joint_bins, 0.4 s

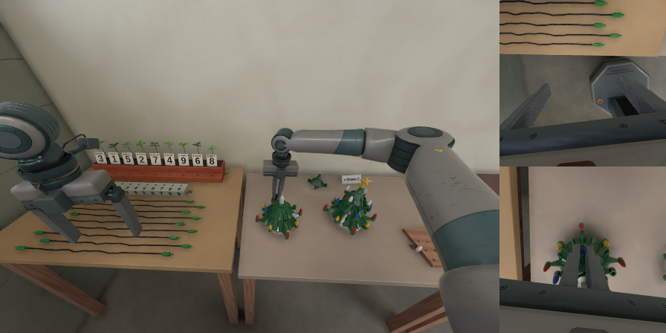R joints 95 35 -102 94 93 -80 68, 644 -189 855, 0 0 -100, -16 -99 0, 12. L joints 137 59 -123 134 112 -82 66, 416 302 1014, 0 0 -100, 0 -100 0, 128. Torso joints 630. Base. Camera 143 -10 1372, 81 -10 -58, -12 -99 0

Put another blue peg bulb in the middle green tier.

128 128 128 128 129 127 128 43 128 128 128 128 128 128 128 255 128 128 128 128
